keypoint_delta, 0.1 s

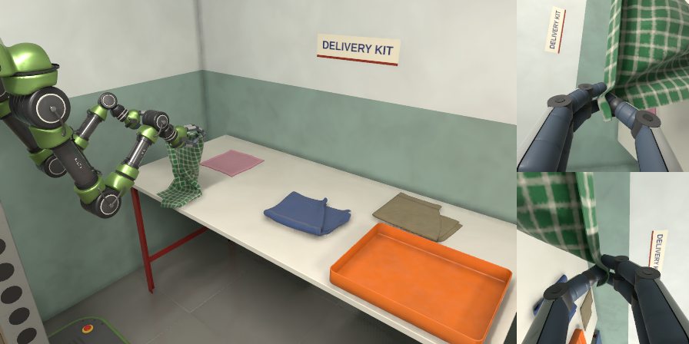R -251 562 1545, 65 21 74, 14 -98 15, 0, tips 0 -4 145, 12 4 146, -12 2 147. L -463 559 1736, 95 17 26, -14 98 -15, 0, tips 0 4 145, 12 -4 147, -12 -4 147. Base. Camera 1704, -1 43 90, 100 2 0

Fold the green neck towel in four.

R494487493502487503500486501t500526483i500479489m500478488 L492487493503489503501489501t500473483i500523487m500523487
